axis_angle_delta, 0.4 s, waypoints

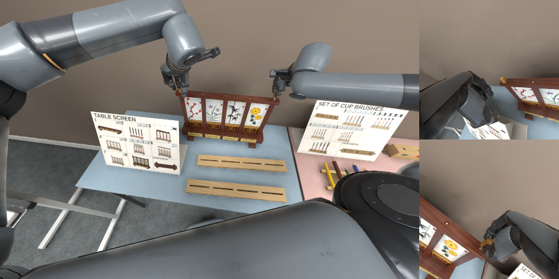R 558 -400 350, 6 -8 -100, 93 -35 8, 11, tips 17 34 123, 25 61 124, 6 62 125, -14 43 56. L 577 -1 408, 6 3 -100, -91 -42 -7, 34, tips 17 -22 124, 26 -72 125, 6 -73 124, -13 -40 67. Base. Head -12 55. Camera 121 -15 722, 56 -12 -82, -21 -98 0

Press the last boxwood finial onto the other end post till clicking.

right position: 0.0 0.0 0.0; gripper: 0.0; thumb: 0.1 0.9 -0.3; index: 0.0 -0.4 -0.1; middle: 0.0 -0.7 -0.3; ring: 0.0 0.0 0.0
left position: 0.0 0.0 0.0; rotation: 0.67 0.41 0.62 0.2; gripper: 3.4; thumb: 0.0 0.1 0.0; index: 0.0 -0.1 0.0; middle: 0.0 0.0 0.0; ring: 0.0 0.0 -0.1
base: 0.0 0.0 0.0
